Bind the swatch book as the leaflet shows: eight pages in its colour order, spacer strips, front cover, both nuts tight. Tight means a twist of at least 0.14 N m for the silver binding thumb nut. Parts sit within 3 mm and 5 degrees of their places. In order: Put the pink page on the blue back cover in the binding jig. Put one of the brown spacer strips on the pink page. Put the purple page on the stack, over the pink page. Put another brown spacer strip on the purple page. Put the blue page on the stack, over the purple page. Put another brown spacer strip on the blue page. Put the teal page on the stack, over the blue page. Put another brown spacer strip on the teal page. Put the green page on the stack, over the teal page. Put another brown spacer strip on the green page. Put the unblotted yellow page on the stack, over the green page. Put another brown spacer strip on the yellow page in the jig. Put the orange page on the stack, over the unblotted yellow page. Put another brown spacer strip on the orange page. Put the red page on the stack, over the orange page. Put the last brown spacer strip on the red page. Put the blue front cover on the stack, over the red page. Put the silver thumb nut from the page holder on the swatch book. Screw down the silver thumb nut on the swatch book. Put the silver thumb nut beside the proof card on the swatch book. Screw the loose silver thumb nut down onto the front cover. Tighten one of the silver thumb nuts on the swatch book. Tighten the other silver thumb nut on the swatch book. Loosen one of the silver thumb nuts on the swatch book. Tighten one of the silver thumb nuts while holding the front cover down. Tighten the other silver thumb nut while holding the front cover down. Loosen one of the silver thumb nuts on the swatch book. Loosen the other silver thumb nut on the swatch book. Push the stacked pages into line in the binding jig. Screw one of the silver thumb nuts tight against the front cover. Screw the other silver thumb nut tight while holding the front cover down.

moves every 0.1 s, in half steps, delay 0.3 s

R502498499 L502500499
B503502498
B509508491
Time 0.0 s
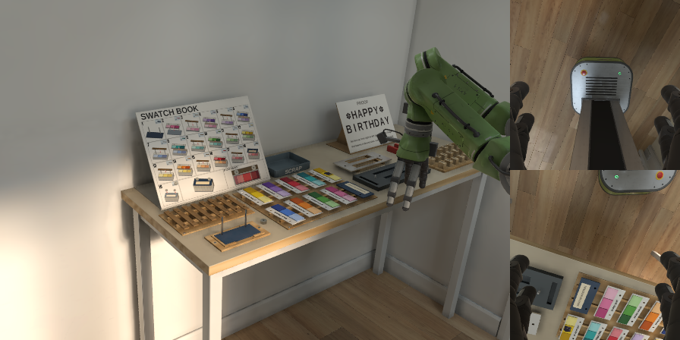C523 R621628603500600500449500414126t518426647i518574647m482574647r482426647e673592554 L594627527500600500552500586126t518574647i518426647m482426647r482574647e628585461

B518515482
B527522473
B535528466
B542533460
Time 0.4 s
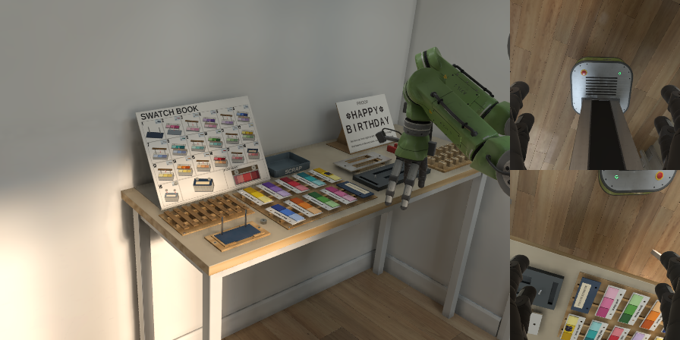C523 R621627603500600500447499415126t518426647i518574647m482574647r482426647e672592553 L593627529499600500553500585126t518574647i518426647m482426647r482574647e626585461

B547536455
B550538452
B552539451
B551539451
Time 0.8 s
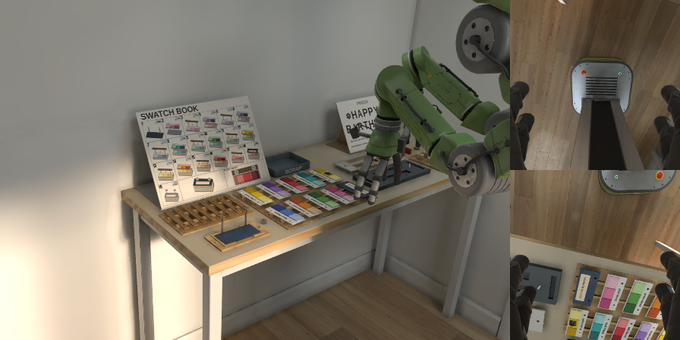C523 R611627605500600500438500421126t518426647i518574647m482574647r482426647e659592551 L575627534500600500562500578126t518574647i518426647m482426647r482574647e604585464

B549538453
B545535457
B539530462
B532525469
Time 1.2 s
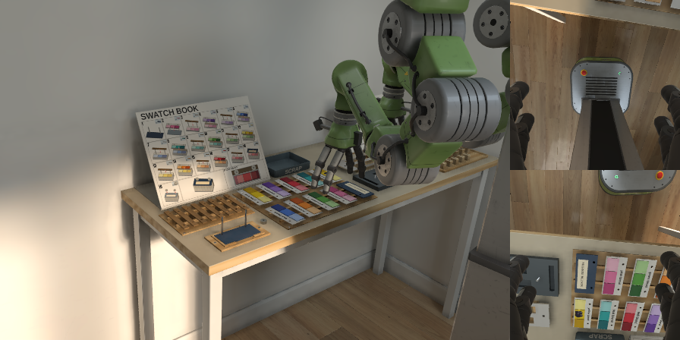C523 R599627611500600500427500432126t518426647i518574647m482574647r482426647e639592549 L553627545500600500573500568126t518574647i518426647m482426647r482574647e572585471

B524519476
B515512485
R508500498
hold
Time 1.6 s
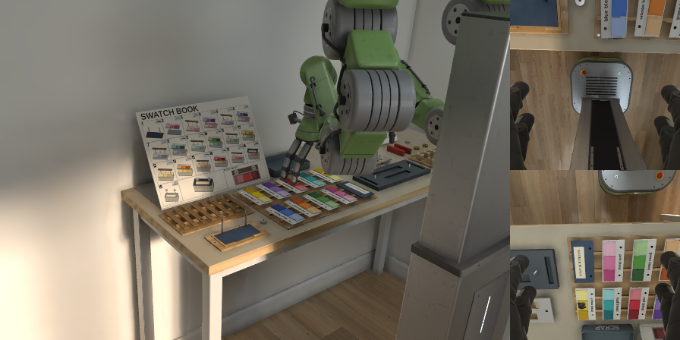C523 R591628616500600500420500440126t518426647i518574647m482574647r482426647e623592550 L537628556501600500580500560126t518574647i518426647m482426647r482574647e547585480

hold
hold
hold
hold
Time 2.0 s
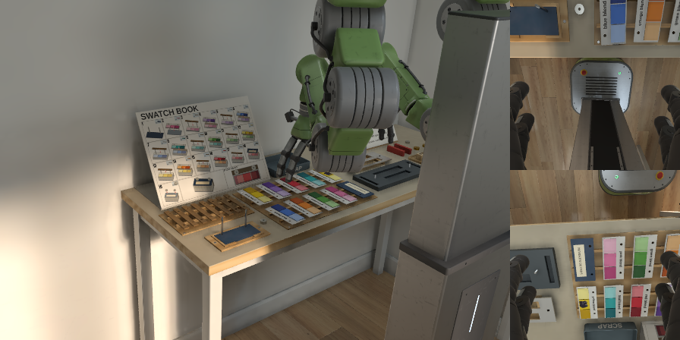C523 R591628616500600500419500441126t518426647i518574647m482574647r482426647e620592550 L537627557500600500581500559126t518574647i518426647m482426647r482574647e542585483

hold
hold
hold
hold
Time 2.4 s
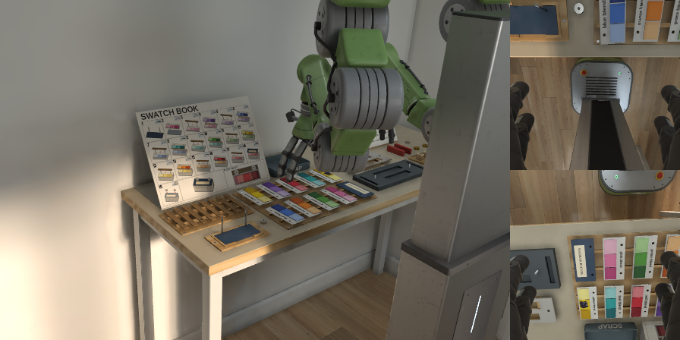C523 R591628616500600500419500441126t518426647i518574647m482574647r482426647e620592551 L536627557500600500581500559126t518574647i518426647m482426647r482574647e542585483

R502504496 L502504496
R501516498e500518500 L501516498e500518500
R498532499e500534500 L500532500e500534500
R498548499e500546500 L498546499e500544500
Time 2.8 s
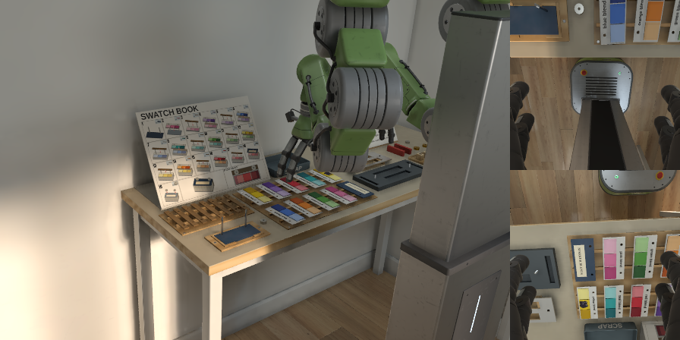C523 R591628616500600500419500441126t518426647i518574647m482574647r482426647e620592550 L537627557500600500581500559126t518574647i518426647m482426647r482574647e542585483

R500552500e500550500 L498552499e501548498
R501548498e500548500 L501550498e500548500
R501540498e500542500 L501540498e500542500
R501528498e500532500 L501528498e501536503
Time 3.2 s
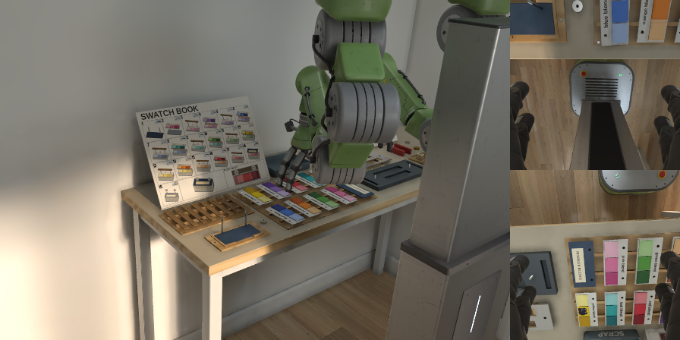C523 R590636616500600500419500441126t518426647i518574647m482574647r482426647e620599550 L536636557500600500581500559126t518574647i518426647m482426647r482574647e542591483

R501512498e501516503 L501512498e501520503
Le500504500
hold
hold
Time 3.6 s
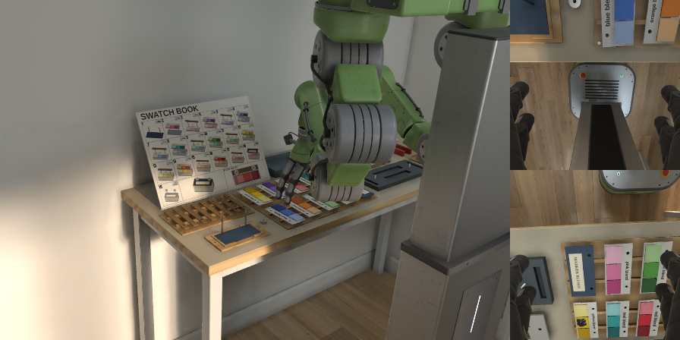C523 R591644616500600500419500441126t518426647i518574647m482574647r482426647e620608551 L536644557500600500581500559126t518574647i518426647m482426647r482574647e542601483

hold
L501500498
L498500499500496500500
L493502501500488500500
L485504503500478500500
L477506505500466500500
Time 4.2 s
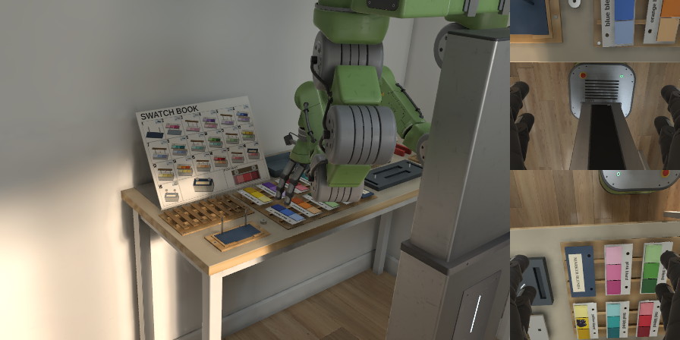C523 R591644616500600500419500441126t518426647i518574647m482574647r482426647e620608551 L536644557500600500581500559126t518574647i518426647m482426647r482574647e542601483

L468508508500454500500
L459510509500442500500
Re500502500 L450510509500432500500e498508517
L441512509501422503500e497510519
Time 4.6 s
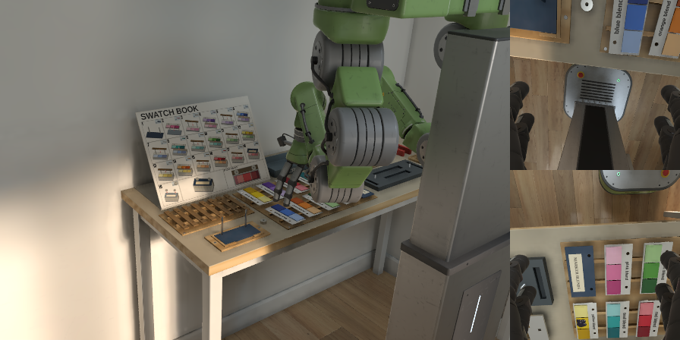C523 R591644616500600500419500441126t518426647i518574647m482574647r482426647e620608551 L533645558500600500570500571126t518574647i518426647m482426647r482574647e542602485

L433512507501414503500e492512523
L427512504500406500500e490512527
L419510502500400500500e485512528
L411512497499394502500
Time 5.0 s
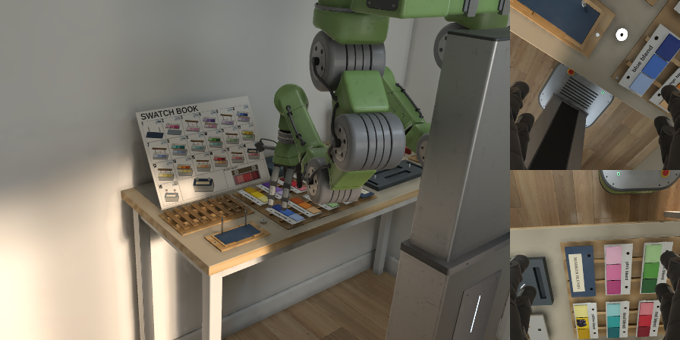C523 R591644616500600500419500441126t518426647i518574647m482574647r482426647e620609551 L522647561500600500527500596126t518574647i518426647m482426647r482574647e541605489

L407510491499390502500
L404508484501388503500e472508526
L401508478500386504500
L400506471499386502500
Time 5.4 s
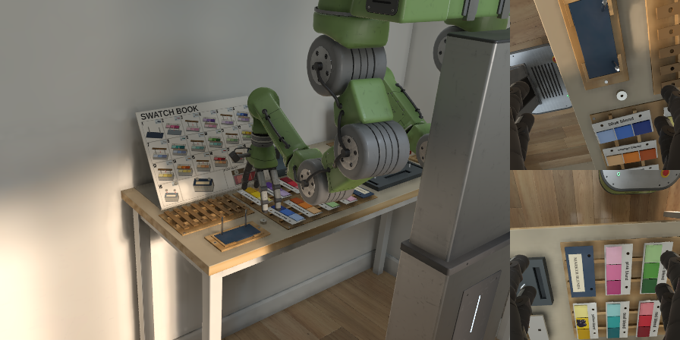C523 R591644616500600500419500441126t518426647i518574647m482574647r482426647e620609551 L504650561501600500453501588126t518574647i518426647m482426647r482574647e538608495

L401504464499388502500
L402502458499390502500e458500514
L407500454499394502500
L413498451499400502500
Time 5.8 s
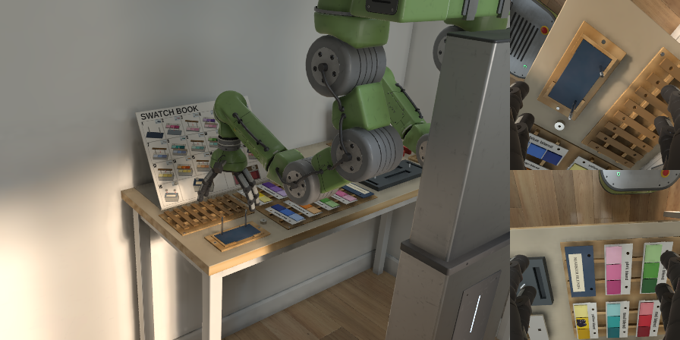C523 R591644616500600500419500441126t518426647i518574647m482574647r482426647e620609551 L483652557501600500402501522126t518574647i518426647m482426647r482574647e531610501

L421496448498408504500
L430494448498416504500e464498499
L438494450499424502500e468492496
L448496453499434502500
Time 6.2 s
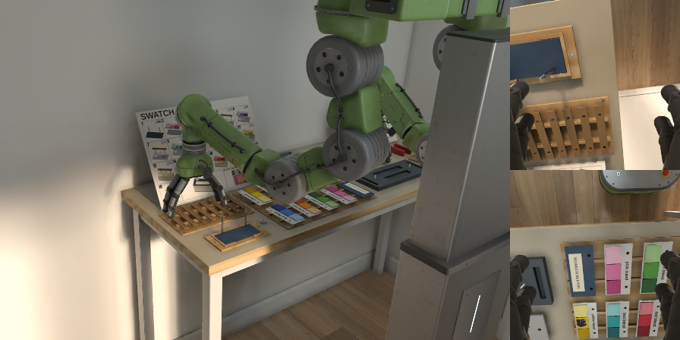C523 R590644616500600500419500441126t518426647i518574647m482574647r482426647e620609551 L462652548501600500416501445126t518574647i518426647m482426647r482574647e521611504

L458496459499446502500
L468494467499458502500
L478494474501470503500
L488496484501482503500
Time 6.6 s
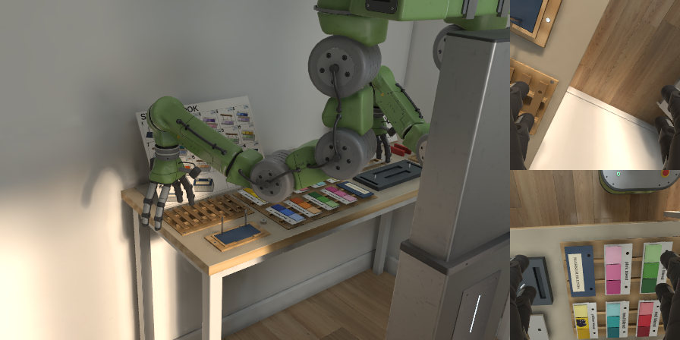C523 R590644616500600500419500441126t518426647i518574647m482574647r482426647e620609551 L448652537501600500461500408126t518574647i518426647m482426647r482574647e514610503

L498498492500492500500
hold
hold
hold
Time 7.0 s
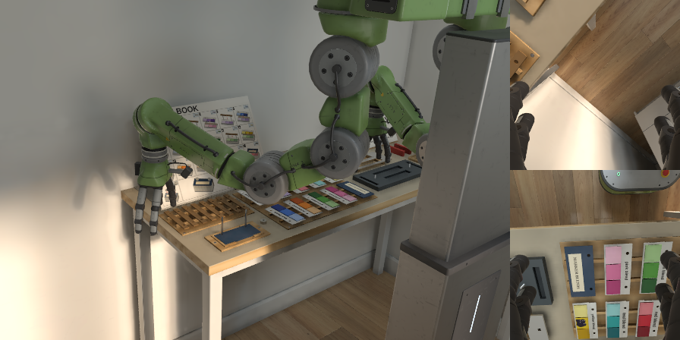C523 R590644616500600500419500441126t518426647i518574647m482574647r482426647e620609551 L442651531500600500484500401126t518574647i518426647m482426647r482574647e510610502

hold
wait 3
R498500499500492500500t500503500i500497500m500497500r500503500 L503498499
R494500499500484500500t500506502i500492503m500492503r500508503e500492500
R489498499500472500500t500502500i500499500m500499500r500501500
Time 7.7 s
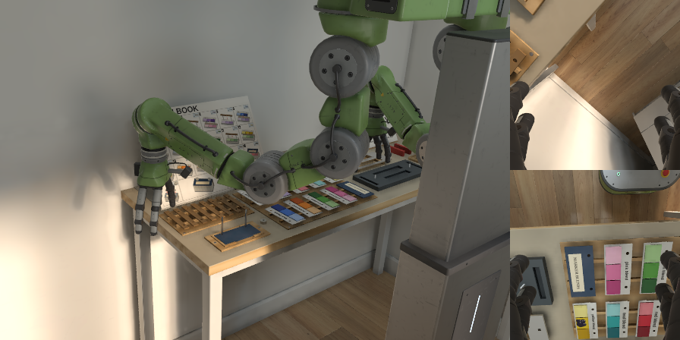C523 R590644616500600500419500441126t518426647i518574647m482574647r482426647e620609551 L442651531500600500485500401126t518574647i518426647m482426647r482574647e510610502

R485498499502462501500t500504501i500493502m500493502r500507502 L501498498
R479500497502450501500t500510502i500484503m500484503r500516503
R476498498500440500500t500501500i500499500m500499500r500501500
R474498497500436500500t500496498i500506497m500506497r500494497
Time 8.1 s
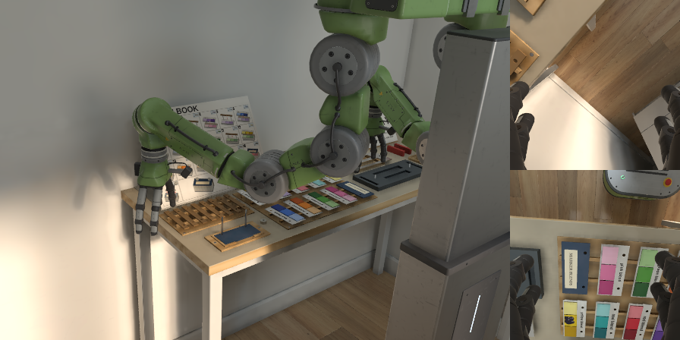C523 R588644616500600500430500429123t518430648i518569648m482569648r482431648e620607551 L442651531500600500485500401126t518574647i518426647m482426647r482574647e510610502

R474498497500436500500
R471498498500434500500i500506498m500506498r500494498 L503498499
R471500498501434503500t500499500
R471500498501434503500
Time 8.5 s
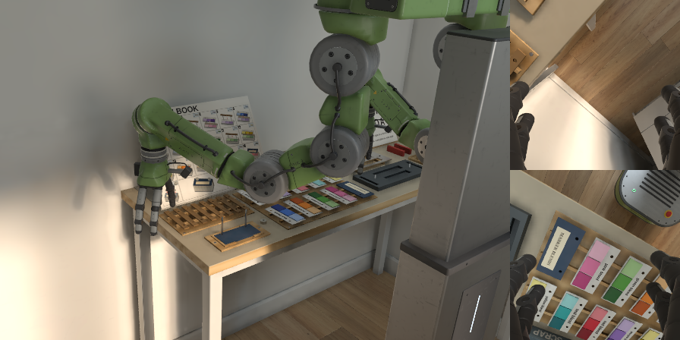C523 R583644616501600500468500405119t518432647i518566648m482566648r482434648e619606552 L442651531500600500485500401126t518574647i518426647m482426647r482574647e510610502

R473500499500436500500
R474510497500436500500
R474524497499440502500
R480540498502452501500
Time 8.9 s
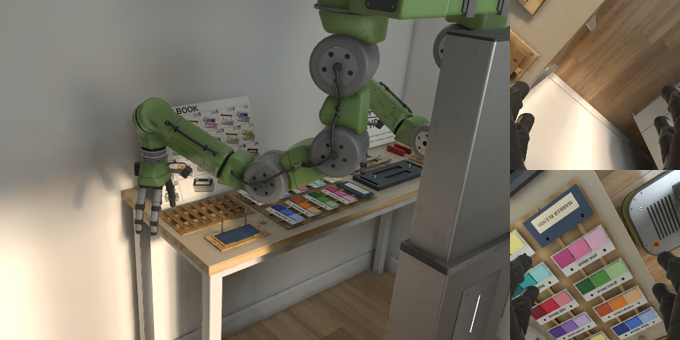C523 R576644616500600500518500402125t518429647i518571647m482571647r482429647e617603554 L442651531500600500485500401126t518574647i518426647m482426647r482574647e510610502

R488548498502466501500
R495542497501482503500
R500530500
R503516499
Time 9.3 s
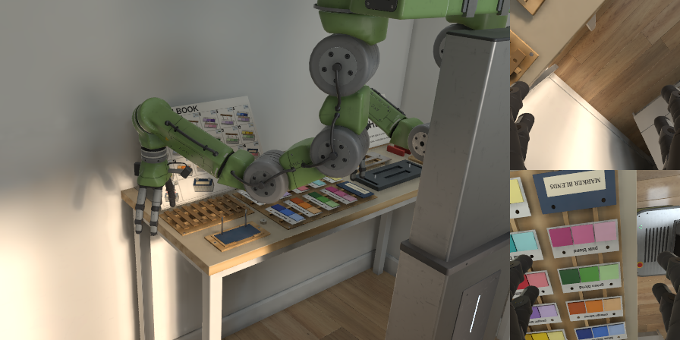C523 R571651616501600500555499417125t518429647i518570647m482570647r482430647e615604555 L442651531500600500485500401126t518574647i518426647m482426647r482574647e510610502

Re501478498
hold
R503498499500500500500
hold
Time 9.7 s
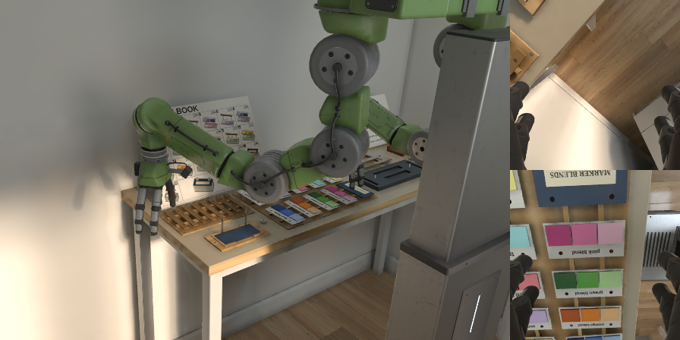C523 R570657615500600500560500420125t518429647i518570647m482570647r482430647e616607555 L442651531500600500485500401126t518574647i518426647m482426647r482574647e510610502

R502500501
R504510505e499492502 Le499502502
R506520510
R507534517500498500500
R508542523
